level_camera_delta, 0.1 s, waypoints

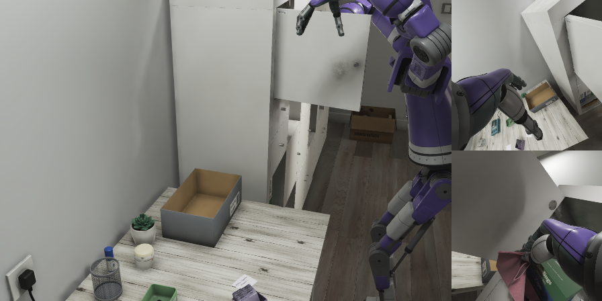R 299 449 1745, -44 82 -36, -64 -57 -51, 0, tips 13 41 124, 22 49 125, 5 51 127, -13 47 122. L 281 265 1390, 0 100 0, 95 0 -32, 96, tips 15 12 123, 21 -106 124, 4 -106 125, -13 -107 122. Camera 947, 0 43 90, 100 1 0

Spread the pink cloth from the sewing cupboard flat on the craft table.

R499500499500501500500t506536480i495478488m500485492r500500500 L500500500
